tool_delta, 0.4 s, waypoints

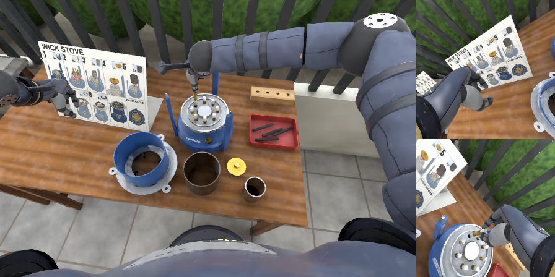R -47 509 496, -1 100 0, -21 -1 98, 1, tips 15 35 124, 16 57 125, 6 45 63, -10 43 55, -22 42 51. L -400 481 380, 0 100 -1, 9 -1 -100, 12, tips 15 -28 124, 15 -66 125, 6 -44 74, -10 -40 66, -21 -39 60. Base. Head -5 60. Camera 735, 0 87 50, 100 0 0

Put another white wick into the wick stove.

R500500521500500500499t501512496i502489496m500500500r500500500l500500500 L500500500500500500499t500500500i500500500m500500500r500500500l500500500 E501499
